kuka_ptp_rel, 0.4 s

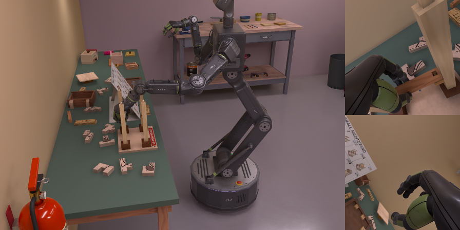R joints 22 32 47 129 72 -97 -34, 408 -392 387, 68 -1 -73, 62 54 57, 36, tips 15 21 124, 24 72 125, 7 73 125, -10 40 66, -21 39 59. L joints 54 45 -32 50 55 -59 6, 637 479 135, 2 -12 -99, -97 -23 1, 14, tips 16 -31 124, 24 -59 126, 6 -60 125, -10 -43 56, -22 -42 51. Torso joints 456. Base. Camera 330 2074 952, 2 -90 -44, -100 -1 -3

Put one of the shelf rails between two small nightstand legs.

R: PTP_REL {A1 0.07, A2 0.01, A3 -0.22, A4 0.05, A5 -0.14, A6 0.05, A7 0.10}
R: GRIP(36.1)
L: PTP_REL {A1 -0.06, A2 -0.08, A3 0.28, A4 -1.42, A5 0.57, A6 0.67, A7 -1.45}
L: GRIP(0.1)
